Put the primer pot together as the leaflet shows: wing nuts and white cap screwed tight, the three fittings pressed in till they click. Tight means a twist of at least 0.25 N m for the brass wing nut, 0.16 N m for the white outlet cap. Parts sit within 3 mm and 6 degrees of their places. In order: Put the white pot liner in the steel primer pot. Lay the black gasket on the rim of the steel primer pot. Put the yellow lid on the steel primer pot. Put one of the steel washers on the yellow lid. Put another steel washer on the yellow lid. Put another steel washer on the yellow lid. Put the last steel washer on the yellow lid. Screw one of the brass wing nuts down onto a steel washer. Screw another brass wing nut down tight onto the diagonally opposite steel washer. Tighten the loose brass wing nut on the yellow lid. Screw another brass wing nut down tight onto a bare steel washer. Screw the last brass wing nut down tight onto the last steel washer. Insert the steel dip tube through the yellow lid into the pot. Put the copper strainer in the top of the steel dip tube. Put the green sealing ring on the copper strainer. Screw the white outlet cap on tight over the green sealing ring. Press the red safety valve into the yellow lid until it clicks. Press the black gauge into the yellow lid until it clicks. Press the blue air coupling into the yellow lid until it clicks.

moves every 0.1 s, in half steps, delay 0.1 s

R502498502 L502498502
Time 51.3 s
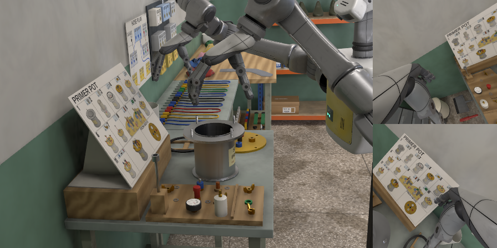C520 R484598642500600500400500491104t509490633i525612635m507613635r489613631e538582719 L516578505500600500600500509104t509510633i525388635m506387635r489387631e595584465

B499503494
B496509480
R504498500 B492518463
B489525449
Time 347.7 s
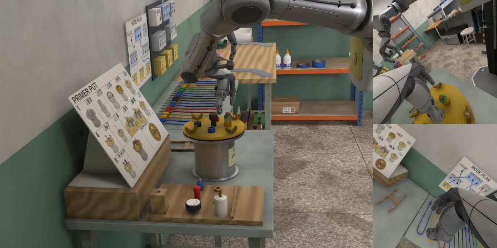C520 R531599711499600500401499515044t514520634i526581635m507581636r489544571e630530750 L525616607502600502451503413054t511496635i515398637m507453580r489457571e533525514

Lt499508498
Lt499504499
Li500497499
L500494496500498500500t501496500i500502500
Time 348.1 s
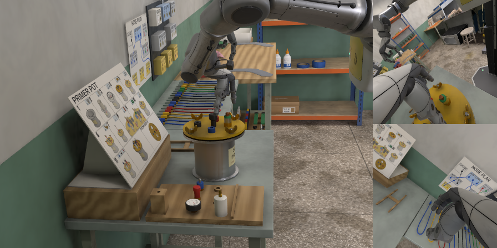C520 R531599711500600500401500515044t514520634i526581635m507581636r489544571e630530750 L525616607502600502451503413071t509510633i516391635m507453580r489457571e533525514

L500484492t501491501i500506500
L501478484500494500500t502488501i500509500
L499480476500488500500t502489500i500507499
L498484468500484502500t502489500i500507499
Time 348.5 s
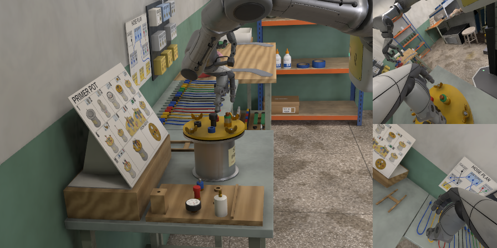C520 R531599711500600500401500515044t514520634i526581635m507581636r489544571e630530750 L525613605502600502455503411057t510500634i516399636m507453580r489457571e534523512

L496488460500482502500t502490500i500509500
L495494452500478500500t502490500i500510500e522484461
L495498448500474500500t502489500i500511500
L493504444500474500500t500501500i500502500
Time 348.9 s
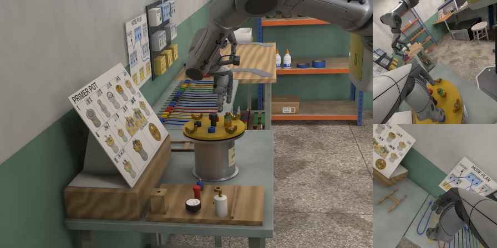C520 R531599711499600500401500515044t514520634i526581635m507581636r489544571e630530750 L524612597501600502469502405039t512487634i516410635m507453580r489457571e538519504

L493510442500474500500t500493499i500509499m500500499r500500499
L491516437498472500500t500502500i500501500m500500501r500499500
L491520435498472500500t500499500i500505500r500499500
L490528431500472500500t500498501m500500501r500500501
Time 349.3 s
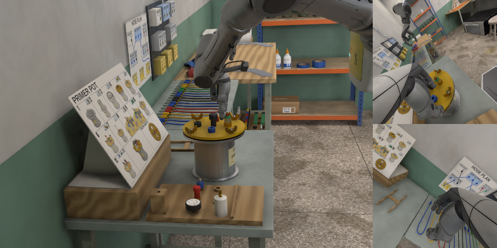C520 R531599711499600500401499515044t514520634i526581635m507581636r489544571e630530750 L522614584501600502489502401032t513483634i516417635m507453580r489456571e544518494

L490536425500470500500
L488542417498468500500
L489550411498466500500t500489498i501512498m500500498r500500498
L487554409498462502500t500500499i500500501m500500499r500500499
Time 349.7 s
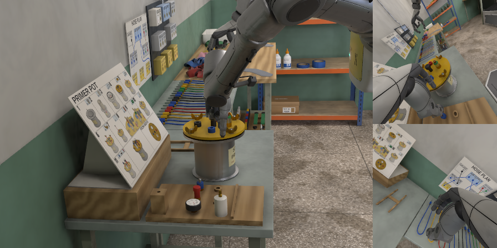C520 R531599711499600500401499515044t514520634i526581635m507581636r489544571e630530750 L519623568501600502512501401028t513480635i516419635m507453581r489456572e552521482

L487556409498460502500i500497501
L487558409498458502500m500500501r500500501
L489558411500458500500
L490552421500460500500
